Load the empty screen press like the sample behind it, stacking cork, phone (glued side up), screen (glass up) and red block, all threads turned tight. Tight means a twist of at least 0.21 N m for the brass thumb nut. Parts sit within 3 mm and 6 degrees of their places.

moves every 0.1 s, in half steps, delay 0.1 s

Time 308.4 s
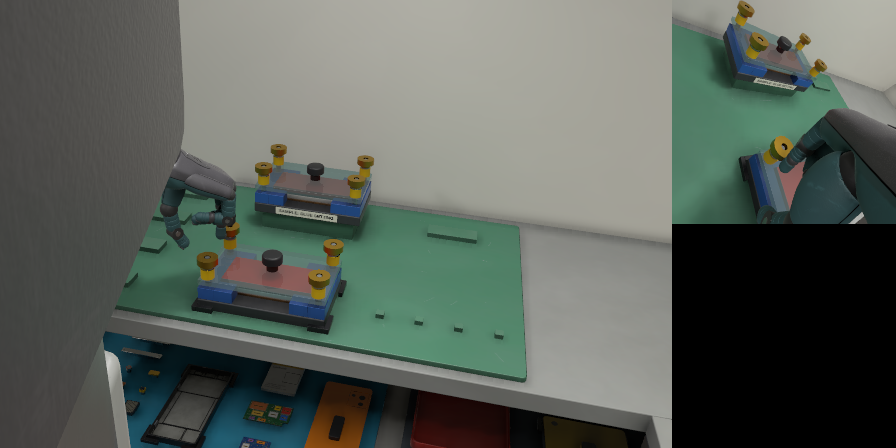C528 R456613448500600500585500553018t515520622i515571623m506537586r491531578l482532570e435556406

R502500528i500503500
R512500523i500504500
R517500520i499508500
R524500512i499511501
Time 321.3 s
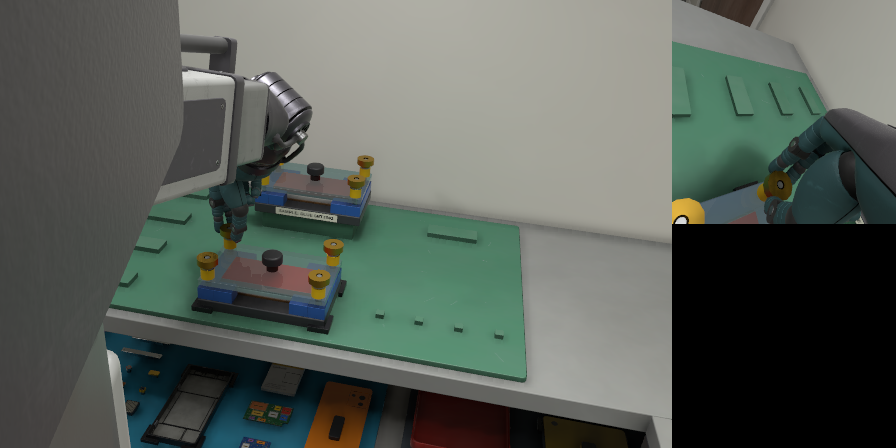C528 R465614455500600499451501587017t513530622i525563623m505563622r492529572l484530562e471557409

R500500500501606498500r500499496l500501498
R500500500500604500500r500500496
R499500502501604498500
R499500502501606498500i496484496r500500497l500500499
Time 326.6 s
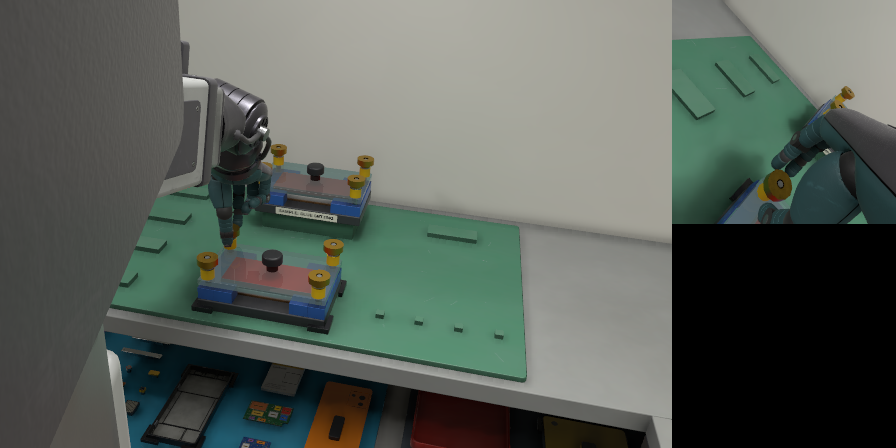C528 R465614455499600500498500600032t515523622i524569623m506572623r491532578l482532570e463557404

Rt500504500i500493499m500496500
Rt500504500i500499500m500496500
Rt500504500i499500500m500496500
Rt500504500m500496500
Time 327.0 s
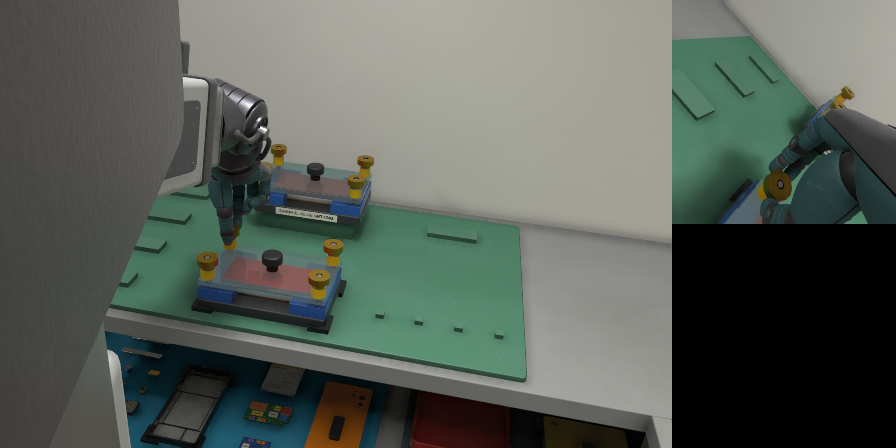C528 R465614455499600500498500600024t515527622i525564623m506567623r491532578l482532570e463557404

Rt500501500i499497500m500499500
R502502501500502500500t501510497i499492499m499495498r500499498l500500499
R502502501500518500500t502520492i498487497m499490495r501499496l501499497
R500502500498540499500t503526489i498484496m499486494l502499496
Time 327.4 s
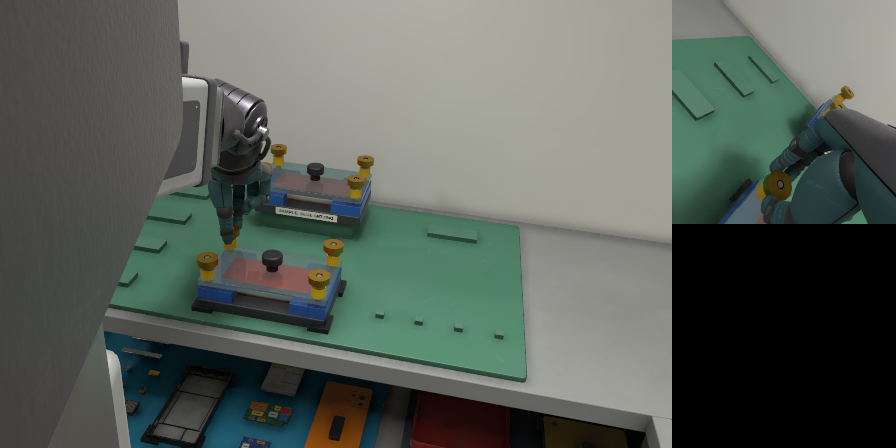C528 R465614455499600500500500600020t515530622i524564623m506566623r491531578l482532569e463557404

R500502500498570499500r500499496l502500496
R502500501500588500500t504524490r500499496l502500496
R502500501501580498500r500499496l501499496
R504500501501564498500t506523490r500499496l501499496
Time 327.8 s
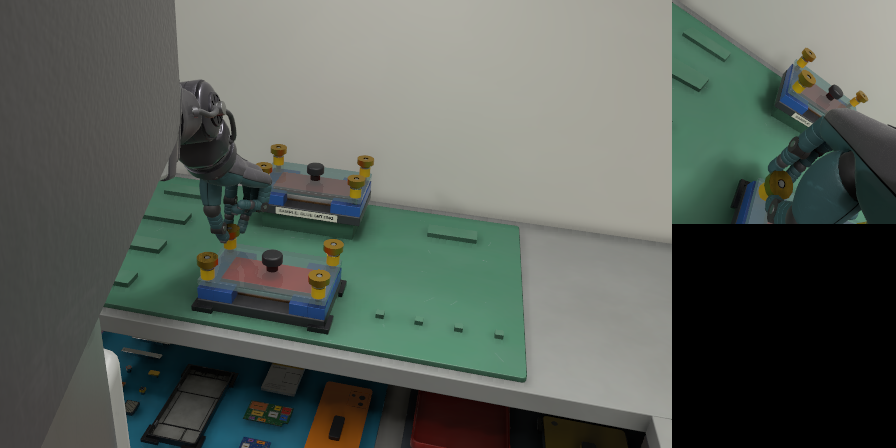C528 R464614455499600500548500587017t512531621i525563623m505565622r492530573l484531563e453557405

R504498501500554500500t507524490r500499496l500499496
R502498501499552502500m500488495r500499496
R502500501499550502500r500499496l500500498
R503500500498550499500t507524489i496486496r500499496
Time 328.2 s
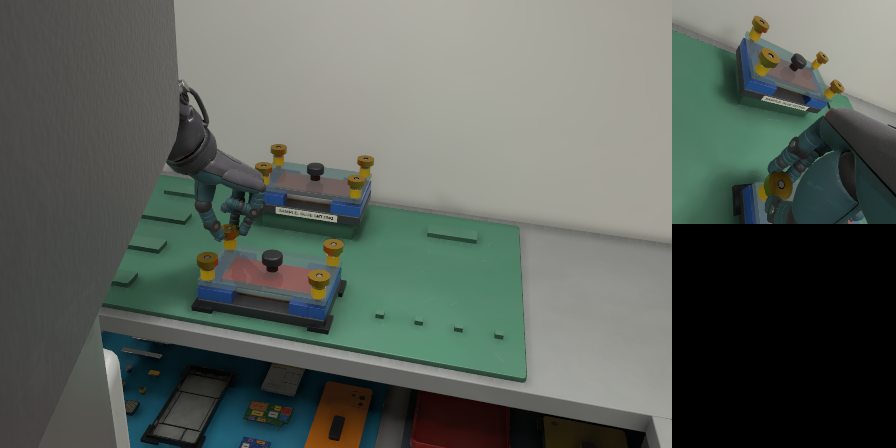C528 R465614455499600500579501562017t512531621i525562623m506564622r492529569l484530559e445557410

R503498500498550499500
R502498501500548500500t508525489r500500496l500501499
R502500501500538500500
R502498501500526500500
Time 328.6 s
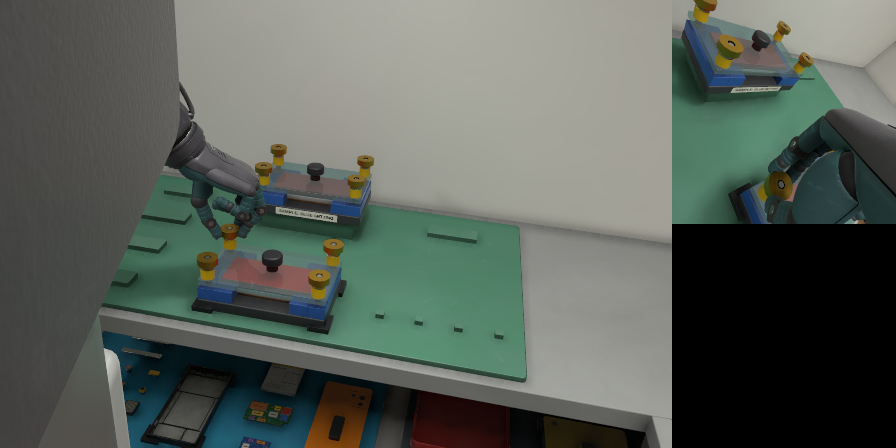C528 R465614456499600501595500531017t513531621i525562623m506564622r492528565l483531557e440558418

R502498501499518502500
R502500501499516502500
R502498501500516500500
R500498500500516500500t509525489
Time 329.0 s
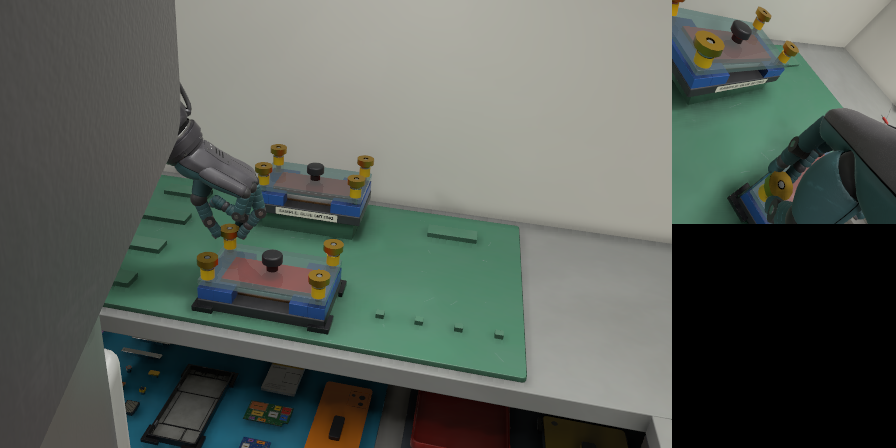C528 R465614456499600501598500518017t513531621i525562623m506564622r492528565l483531556e438558422

R500500500500516500500
R502498501499518502500
R502498501499518502500
R502500501500518500500
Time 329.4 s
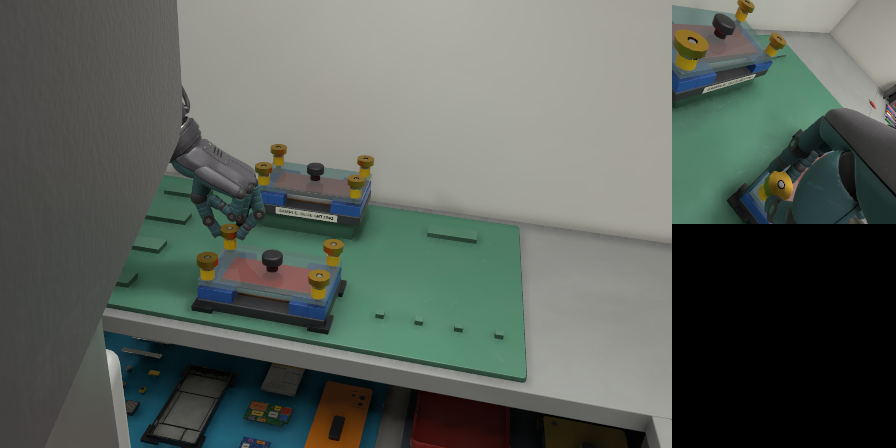C528 R465614456499600501600500508017t513531621i525563623m506564622r492528565l483531556e438558425

R500498500500516500500
R500498500498518499500t510525489i496485495
R502500501499530502500
R502498501499540502500
